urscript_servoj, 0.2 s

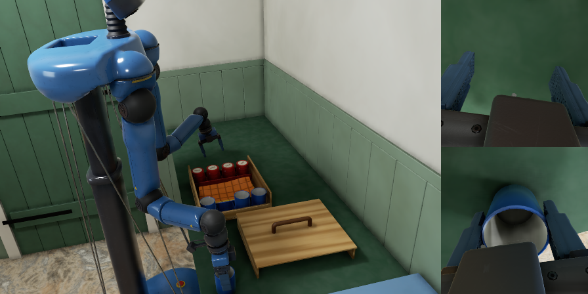R joints 49 -11 116 4 -100 -43, 288 -432 55, 10 -2 -99, -9 -100 1, 66. L joints 47 -7 115 8 -99 -130, 339 446 75, 21 2 -98, -97 -8 -21, 90. Torso joints 729. Base. Camera 231 -1323 955, 7 90 -44, 99 -12 -8
servoj([0.8575, -0.1959, 2.0301, 0.0690, -1.7525, -0.7544]) # right
rq_move(76) # right
servoj([0.8148, -0.1146, 2.0058, 0.1391, -1.7251, -2.2657]) # left
rq_move(12) # left
set_torso([0.729])
set_base([0.000, 0.000, 0.0000])

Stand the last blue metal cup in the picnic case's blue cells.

rq_move(87) # right
set_base([0.000, 0.000, -0.0002])
